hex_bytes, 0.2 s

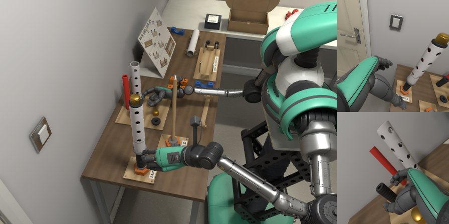R -94 1001 1096, -73 24 -64, -66 0 75, 54, tips 15 12 124, 24 81 125, 6 81 125, -10 40 66, -21 39 59. L -12 771 598, -19 70 69, 96 -1 27, 96, tips 15 12 123, 21 -106 124, 4 -106 125, -13 -107 122, -28 -104 102. Base. Camera 1114, 1 70 71, 100 -1 0

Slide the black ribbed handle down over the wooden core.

7D389A7F47407D3825723800800800800800800800800800800800800800800800800800800800800800000800800800800800800800800800800800800800800800800800800
